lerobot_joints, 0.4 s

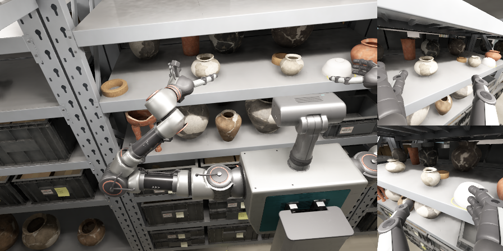R joints 104 69 -21 126 -82 89 -54, 350 -265 1632, 88 43 -22, 45 -89 6, 112, tips 0 -66 145, 23 64 147, 0 64 147, -23 64 147. L joints 99 86 -18 141 103 -65 135, 347 313 1690, 85 -52 -4, -52 -85 0, 126, tips 0 76 145, 23 -102 129, 0 -74 147, -23 -102 129. Torso joints 874. Base. Camera -476 342 2118, 77 1 -63, -5 -100 -8
{"right_j1.pos": 103.6, "right_j2.pos": 69.3, "right_j3.pos": -21.4, "right_j4.pos": 125.9, "right_j5.pos": -82.3, "right_j6.pos": 88.6, "right_j7.pos": -54.2, "right_grip.pos": 89, "right_thumb_x.pos": 0.0, "right_thumb_y.pos": -65.6, "right_thumb_z.pos": 145.0, "right_index_x.pos": 23.0, "right_index_y.pos": 64.1, "right_index_z.pos": 146.8, "right_middle_x.pos": 0.0, "right_middle_y.pos": 64.1, "right_middle_z.pos": 146.8, "right_ring_x.pos": -23.0, "right_ring_y.pos": 64.1, "right_ring_z.pos": 146.8, "left_j1.pos": 99.0, "left_j2.pos": 85.9, "left_j3.pos": -18.4, "left_j4.pos": 140.5, "left_j5.pos": 103.2, "left_j6.pos": -64.9, "left_j7.pos": 135.5, "left_grip.pos": 100, "left_thumb_x.pos": 0.0, "left_thumb_y.pos": 75.5, "left_thumb_z.pos": 145.0, "left_index_x.pos": 23.0, "left_index_y.pos": -102.4, "left_index_z.pos": 129.2, "left_middle_x.pos": 0.0, "left_middle_y.pos": -74.1, "left_middle_z.pos": 146.5, "left_ring_x.pos": -23.0, "left_ring_y.pos": -102.4, "left_ring_z.pos": 129.2, "t1.pos": 873.9, "forward.pos": 0.0, "left.pos": 0.0, "turn_left.pos": 0.0}

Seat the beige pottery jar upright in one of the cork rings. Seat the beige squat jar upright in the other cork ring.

{"right_j1.pos": 104.7, "right_j2.pos": 68.3, "right_j3.pos": -22.1, "right_j4.pos": 125.9, "right_j5.pos": -82.8, "right_j6.pos": 89.3, "right_j7.pos": -53.4, "right_grip.pos": 89, "right_thumb_x.pos": 0.0, "right_thumb_y.pos": -66.0, "right_thumb_z.pos": 144.6, "right_index_x.pos": 23.0, "right_index_y.pos": 64.5, "right_index_z.pos": 146.7, "right_middle_x.pos": 0.0, "right_middle_y.pos": 64.5, "right_middle_z.pos": 146.7, "right_ring_x.pos": -23.0, "right_ring_y.pos": 64.5, "right_ring_z.pos": 146.7, "left_j1.pos": 98.3, "left_j2.pos": 87.3, "left_j3.pos": -18.4, "left_j4.pos": 140.3, "left_j5.pos": 104.0, "left_j6.pos": -63.6, "left_j7.pos": 134.5, "left_grip.pos": 100, "left_thumb_x.pos": 0.0, "left_thumb_y.pos": 75.8, "left_thumb_z.pos": 144.8, "left_index_x.pos": 23.0, "left_index_y.pos": -102.5, "left_index_z.pos": 129.1, "left_middle_x.pos": 0.0, "left_middle_y.pos": -74.1, "left_middle_z.pos": 146.5, "left_ring_x.pos": -23.0, "left_ring_y.pos": -102.5, "left_ring_z.pos": 129.1, "t1.pos": 873.9, "forward.pos": 0.0, "left.pos": -0.5, "turn_left.pos": 0.0}
